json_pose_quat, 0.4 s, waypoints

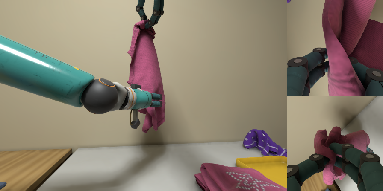R 625 -72 567, 63 0 -77, -52 -74 -43, 0, tips 0 -12 143, 12 -1 145, -12 0 146. L 635 -95 291, 76 -64 -7, 64 77 1, 0, tips 0 10 146, 12 -6 147, -12 -5 147. Base. Head -6 0. Camera 198 -9 310, 99 -10 0, -10 -99 0
{"right": {"position": [0.625, -0.072, 0.567], "rotation": [0.125, -0.877, 0.341, -0.313], "gripper": 0.000, "thumb": [0.000, -0.012, 0.143], "index": [0.012, -0.001, 0.145], "middle": [-0.012, 0.000, 0.146]}, "left": {"position": [0.635, -0.095, 0.291], "rotation": [0.641, 0.254, 0.687, -0.231], "gripper": 0.000, "thumb": [0.000, 0.010, 0.146], "index": [0.012, -0.006, 0.147], "middle": [-0.012, -0.005, 0.147]}, "base": [0.000, 0.000, 0.000], "head": [-0.101, 0.000]}

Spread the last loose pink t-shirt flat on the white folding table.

{"right": {"position": [0.625, -0.072, 0.568], "thumb": [0.000, 0.012, 0.130], "index": [0.012, -0.019, 0.133], "middle": [-0.012, -0.021, 0.133]}, "left": {"position": [0.637, -0.093, 0.291], "thumb": [0.000, -0.022, 0.126], "index": [0.012, 0.020, 0.133], "middle": [-0.012, 0.020, 0.133]}}
